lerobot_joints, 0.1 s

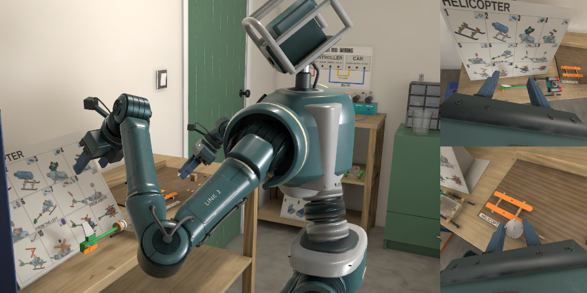R joints 19 45 -20 126 -130 75 8, 467 -189 955, 56 39 -73, 57 -82 1, 36. L joints 25 58 8 133 -113 94 23, 436 311 1114, 69 -19 -70, -26 -97 1, 58. Torso joints 409. Base. Camera -267 1161 1423, 39 -89 -24, -91 -41 2
{"right_j1.pos": 19.4, "right_j2.pos": 45.1, "right_j3.pos": -20.0, "right_j4.pos": 125.9, "right_j5.pos": -129.7, "right_j6.pos": 74.9, "right_j7.pos": 7.5, "right_grip.pos": 33, "left_j1.pos": 25.0, "left_j2.pos": 58.0, "left_j3.pos": 7.8, "left_j4.pos": 132.7, "left_j5.pos": -112.6, "left_j6.pos": 94.1, "left_j7.pos": 22.9, "left_grip.pos": 53, "t1.pos": 409.1, "forward.pos": 0.0, "left.pos": 0.0, "turn_left.pos": 0.0}

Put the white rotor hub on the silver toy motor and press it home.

{"right_j1.pos": 26.7, "right_j2.pos": 38.5, "right_j3.pos": -27.2, "right_j4.pos": 126.4, "right_j5.pos": -132.7, "right_j6.pos": 80.0, "right_j7.pos": 9.9, "right_grip.pos": 0, "left_j1.pos": 24.9, "left_j2.pos": 58.0, "left_j3.pos": 7.9, "left_j4.pos": 132.7, "left_j5.pos": -112.5, "left_j6.pos": 94.0, "left_j7.pos": 22.9, "left_grip.pos": 54, "t1.pos": 409.1, "forward.pos": 0.0, "left.pos": -0.1, "turn_left.pos": 0.0}
